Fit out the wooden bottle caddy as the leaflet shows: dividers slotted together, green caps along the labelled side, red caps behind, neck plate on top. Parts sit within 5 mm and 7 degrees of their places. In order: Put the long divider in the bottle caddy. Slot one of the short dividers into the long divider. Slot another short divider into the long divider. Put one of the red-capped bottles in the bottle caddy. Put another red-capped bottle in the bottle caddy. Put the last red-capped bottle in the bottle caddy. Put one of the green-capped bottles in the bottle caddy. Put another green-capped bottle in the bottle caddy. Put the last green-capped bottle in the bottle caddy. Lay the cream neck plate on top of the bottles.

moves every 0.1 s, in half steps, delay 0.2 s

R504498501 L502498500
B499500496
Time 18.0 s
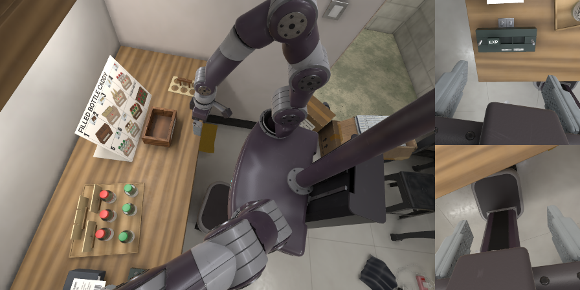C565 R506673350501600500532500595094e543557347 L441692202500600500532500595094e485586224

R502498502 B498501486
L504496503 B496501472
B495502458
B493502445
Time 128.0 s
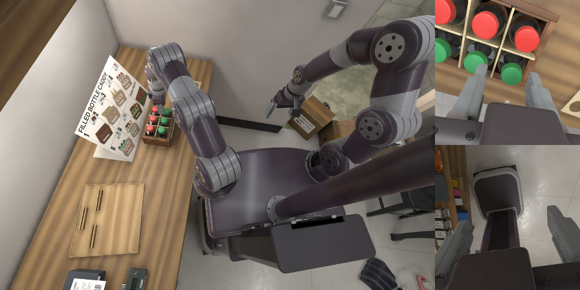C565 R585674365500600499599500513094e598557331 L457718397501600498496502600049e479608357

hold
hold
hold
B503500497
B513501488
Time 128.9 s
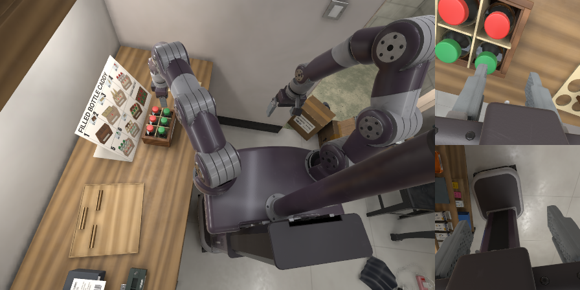C565 R588673369500600500600500508094e600557338 L462717411501600499500501600049e483610373

B552502451
B547502457
B537502466
B523501478
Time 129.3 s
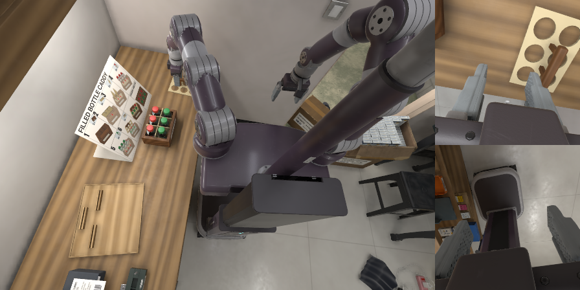C565 R597674390500600498600500494094e604557354 L478718448501600498514502599049e493609405

hold
L499494492
hold
hold
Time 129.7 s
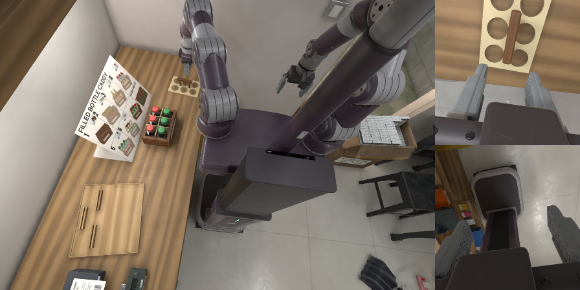C565 R602674395500600499599500489094e606557357 L486718459500600498519502598049e497608413

hold
hold
hold
hold
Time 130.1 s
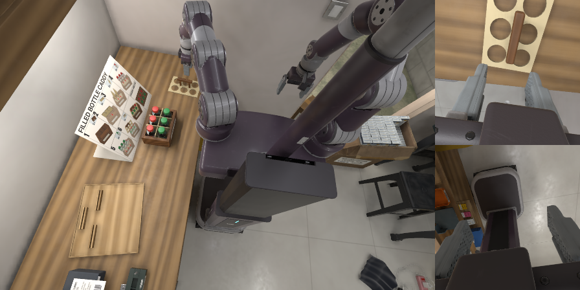C565 R601674394500600499599500489094e606557358 L485718459500600498519502598049e497610413

hold
hold
L502516502502500500500
L503534507
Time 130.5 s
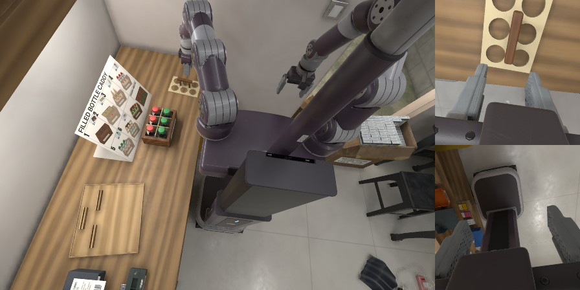C565 R601673394500600499599500489094e606557358 L485718459500600498519501598049e497609413

L503538505
L502528502502500502500
L500514498
L501504496502500500500
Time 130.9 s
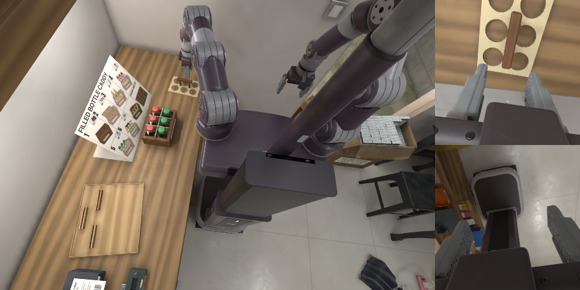C565 R601674395500600499599500489094e606557358 L486724460500600499519501598049e497616414

hold
hold
L487508502500500500485
L475522504
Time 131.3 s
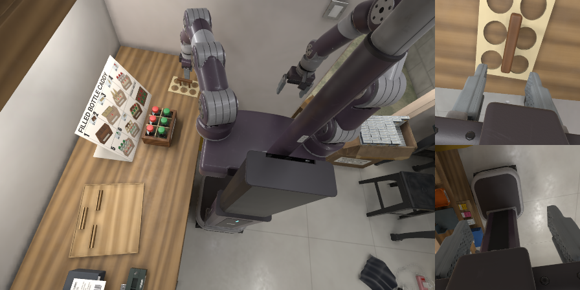C565 R601673394500600499599500489094e606557358 L486726460500600500519500598049e497616414

L473540503502500500500
L479550502
L490552500
L498548498
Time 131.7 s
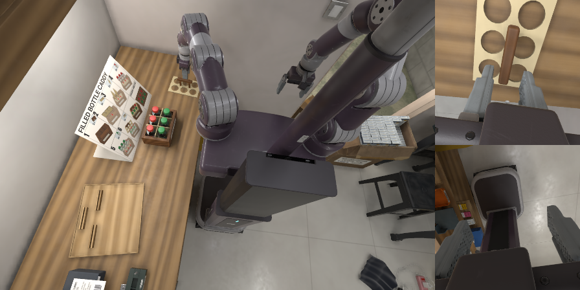C565 R601673394500600499599500489094e606557358 L481732461500600500519500598034e494625414

L500536498
L502526498
L502512498
L503504496
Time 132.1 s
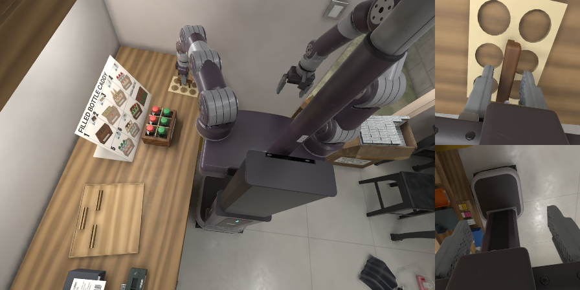C565 R601673394500600499599500489094e606557358 L480741461500600500519500598034e493634414

L500498498
hold
L500496498500500500466
hold
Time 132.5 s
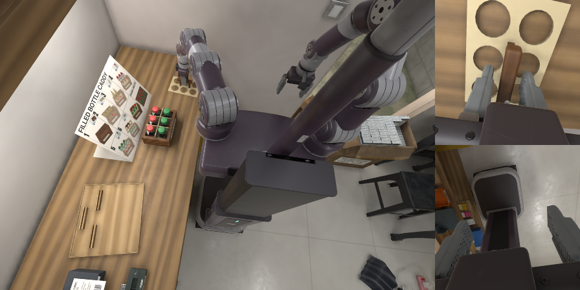C565 R601673394500600499599500489094e606557358 L480743461500600500519500598034e494635414

hold
L502498498
hold
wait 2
L500476498
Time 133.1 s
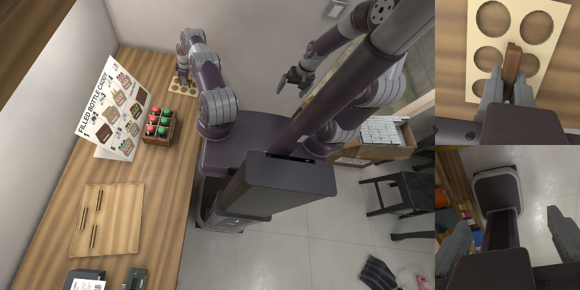C565 R601673394500600499599500489094e606557358 L480743461500600500519500598015e494635414

L500452498
L500428498
L503416496
L503408496
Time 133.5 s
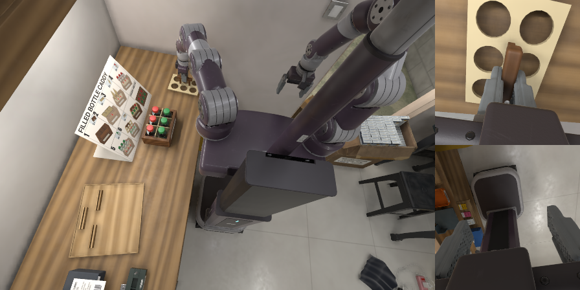C565 R601674394500600499599500489094e606557358 L480735461500600501519499598015e493626414

L503410496
L500422498500504500500
L501440496498508500500
L497456485498520500500
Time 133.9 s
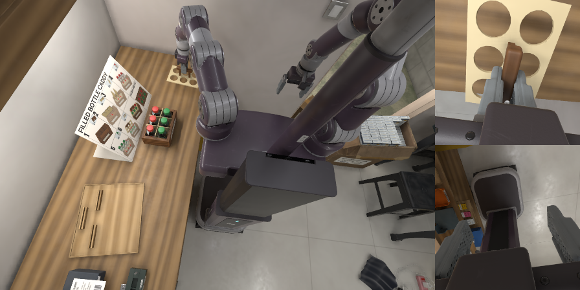C565 R601673394500600499599500489094e606557358 L480716461500600501521499598015e494611412

L492466474500532500500
L487474457500538500500
L482480440498540500500
L475484422498538500500
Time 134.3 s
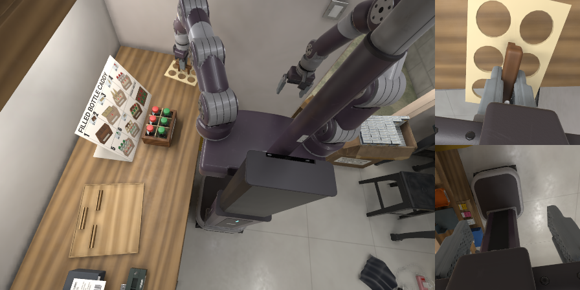C565 R601674394500600499599500489094e606557358 L478710456500600501539499592015e493602409

L471490410500536500500
L473494410500536500500
L475496414498538500500
L476498421498538500500
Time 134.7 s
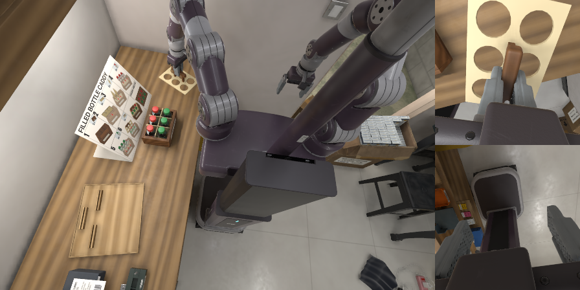C565 R601673394500600499599500489094e606557358 L473708439500600501563499578015e488593402

L475498422498538502500
L476498421498538502500
L474498420498538500500
L474498420500538500500
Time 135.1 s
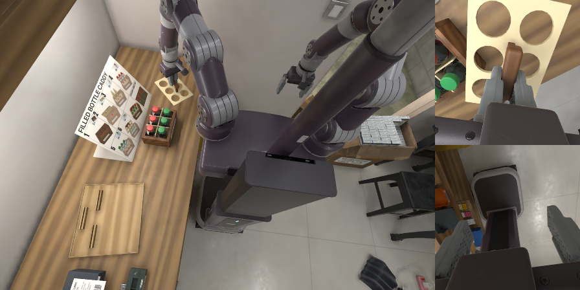C565 R601673394500600499599500489094e606557358 L467708423500600500582500557015e482588396

L476498419500538500500
L476498419498536502500
L472498416498534502500
L471498410498534502500
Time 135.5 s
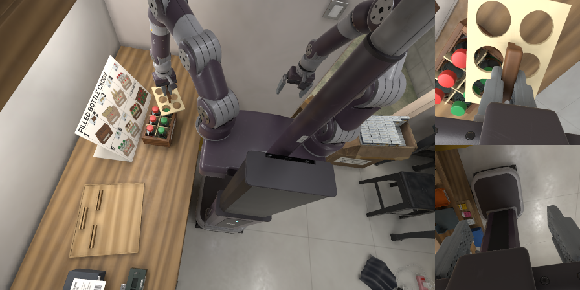C565 R601673394500600499599500489094e606557358 L460708405500600500595500530015e475585388

L470500405500536500500
L474502416500538500500
L479504435498536502500
L487506459498532502500
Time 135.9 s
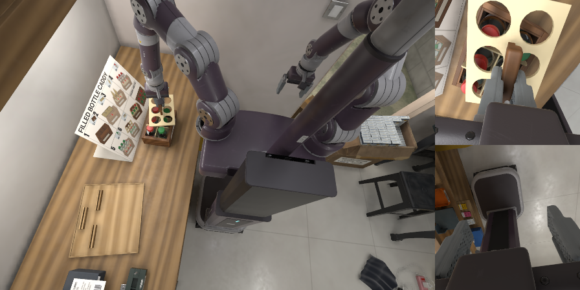C565 R601673394500600499599500489094e606557358 L455709389501600501600499507015e468583377

L495508481500526500500
L499506492500514500500
hold
hold
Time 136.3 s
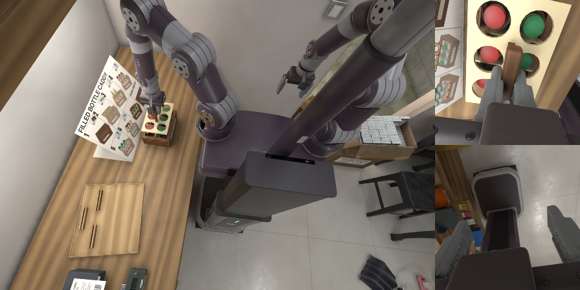C565 R601673394500600499599500489094e606557358 L453710384500600500599500489015e464584375

hold
L502498498
L500500498
L500502498
L501504496
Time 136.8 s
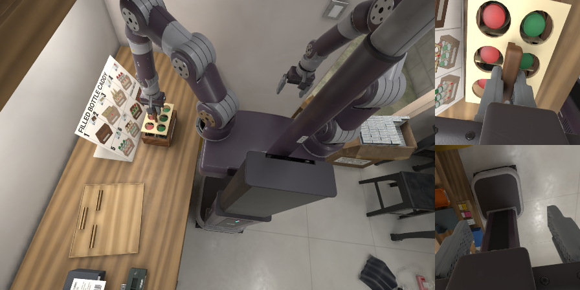C565 R601673394500600499599500489094e606557358 L453711383500600500599500489015e464585375

L501504496500500502500
L502506498
L502508498
L502508498
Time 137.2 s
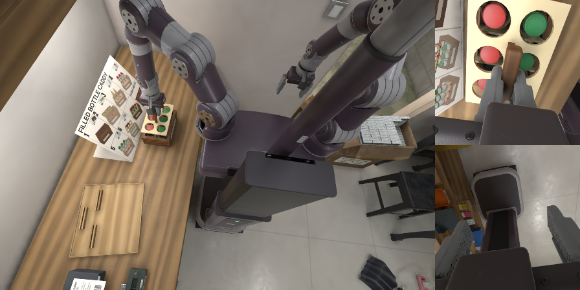C565 R601673394500600499599500489094e606557358 L452712383500600500599500489015e464586375

L502508498
L502508498
L502508498
L500508498
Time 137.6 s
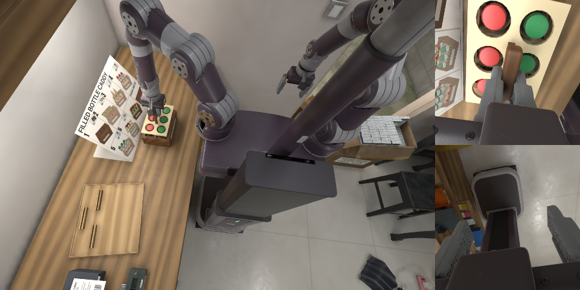C565 R601673394500600499599500489094e606557358 L453715383500600500599500489015e463588376

L500508498
L502508498
L502508498
L502508498
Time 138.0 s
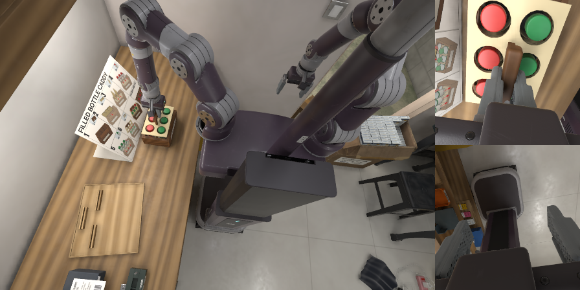C565 R601673394500600499599500489094e606557358 L452717383500600500599500489015e462590376

L503508496
L502508498
L502506498
hold
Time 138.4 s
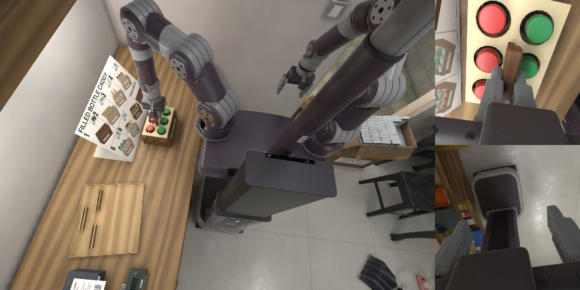C565 R601673394500600499599500489094e606557358 L453719383500600500599500489015e462593377

L500498498
hold
hold
hold
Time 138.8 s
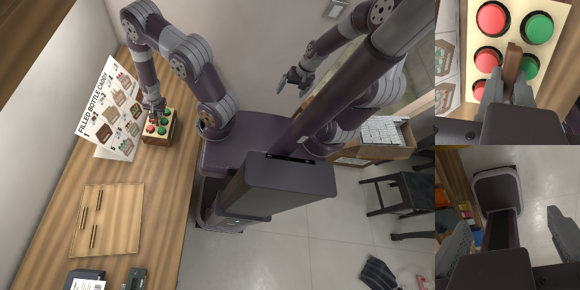C565 R601673394500600499599500489094e606557358 L453719383500600500599500489015e462593377

hold
hold
L500498500500500500521
hold
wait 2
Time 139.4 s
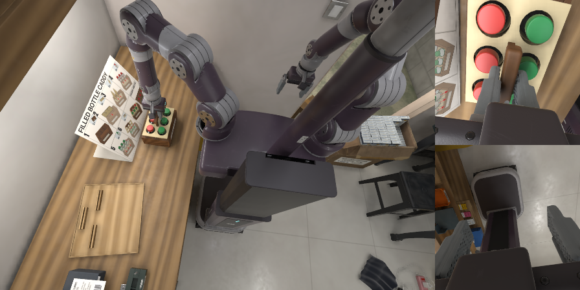C565 R601673394500600499599500489094e606557358 L453720383500600500599500489036e461593377

hold
hold
L503476496
L503454496500500500504
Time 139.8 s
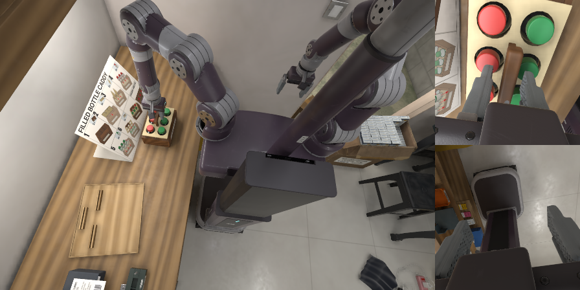C565 R601673394500600499599500489094e606557358 L452719383499600500599501489036e462593377

L506436499
L512428502500500500511
L530426513
L552432526500500498506
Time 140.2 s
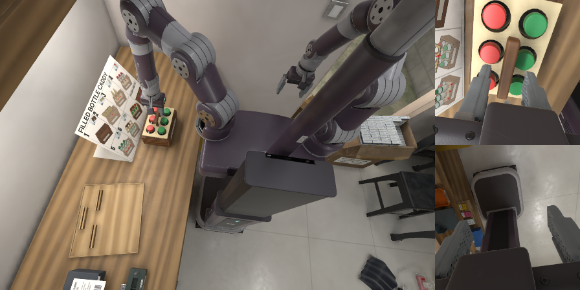C565 R601673394500600499599500489094e606557358 L454706384499600500599501489049e466582374

L571450533
L579466536498500498504
L575480536
L565490532500500500500
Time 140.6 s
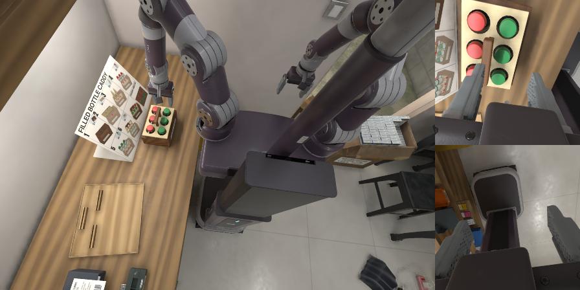C565 R601673394500600499599500489094e606557358 L468696391499600499599501489059e479572376

L549496523
L534498514
L519498505
hold
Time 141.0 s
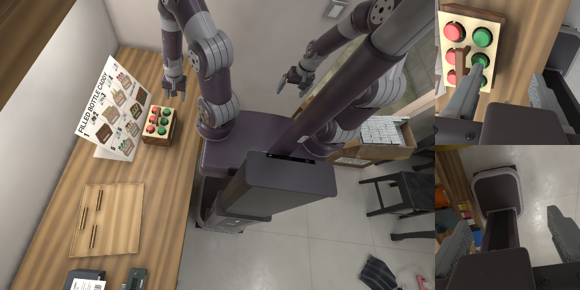C565 R601673394500600499599500489094e606557358 L477696395499600499599501489059e487571380

hold
hold
hold
hold
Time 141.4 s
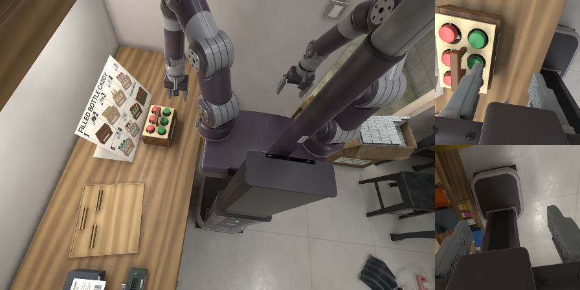C565 R601673394500600499599500489094e606557358 L477696395499600500599501489059e487571380

hold
hold
hold
hold
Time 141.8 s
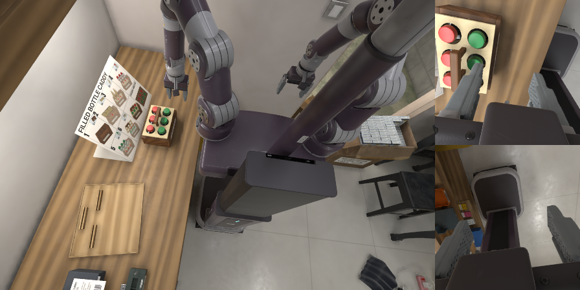C565 R601673394500600499599500489094e606557358 L477696396499600500599501489059e487571380

hold
hold
hold
hold
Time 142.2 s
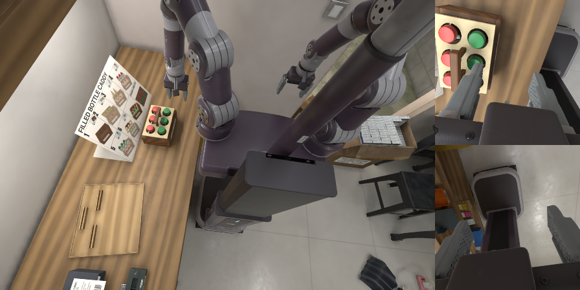C565 R601673394500600499599500489094e606557358 L477696396499600500599500489059e487571380

done
